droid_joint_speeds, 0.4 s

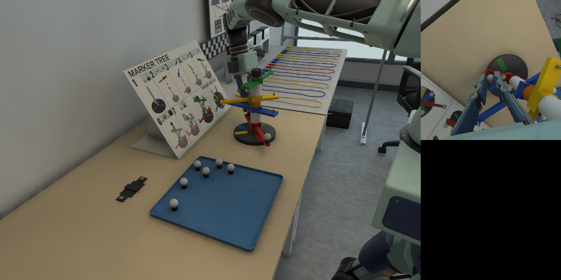R joints 5 79 -56 52 51 83 56, 563 -277 77, -24 5 -97, -95 21 24, 19. Torso joints 415. Base. Camera 97 516 491, 54 -66 -51, -79 -61 -5

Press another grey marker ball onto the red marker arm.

[-0.01, -0.01, -0.01, 0.03, 0.00, -0.02, 0.00, 0.77, 0.000, 0.000, 0.000, 0.000]
